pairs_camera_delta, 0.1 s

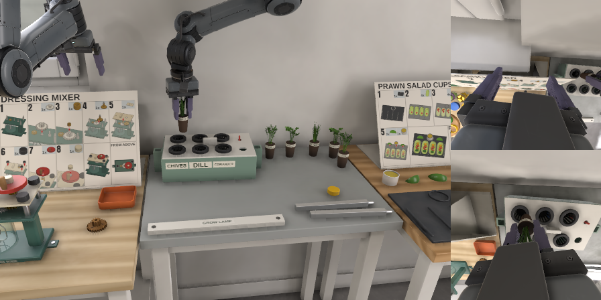R -140 -117 1200, -5 84 54, 94 -15 31, 32. L -432 -246 1121, -1 69 72, 100 1 1, 94. Base. Camera 617, 1 -89 -45

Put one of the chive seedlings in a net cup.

R: position x=-18 y=+9 z=+6 rotation rx=+0.1 ry=+0.0 rz=+0.0 grip=-2 | L: position x=+1 y=+0 z=+0 rotation rx=+0.0 ry=+0.1 rz=-0.1 | base forward=+0 left=+0 turn_left=+0.0
